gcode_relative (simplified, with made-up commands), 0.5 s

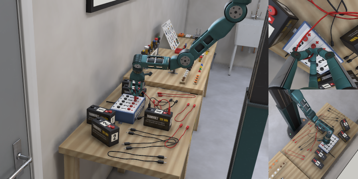R 560 -43 122, 2 0 -100, -26 97 0, 0, tips 0 -8 154, 7 4 154, -9 5 153. Base. Camera 99 1633 888, 25 -89 -39, -95 -30 6

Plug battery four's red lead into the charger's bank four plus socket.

G91 G1 X2.6 Y-0.4 Z15.6 A0.1 B-1.1 C0.0 S24.5
M100 (thumb) 0.0 -26.7 5.7
M100 (index) 27.5 16.3 7.9
M100 (middle) -24.9 14.9 7.7
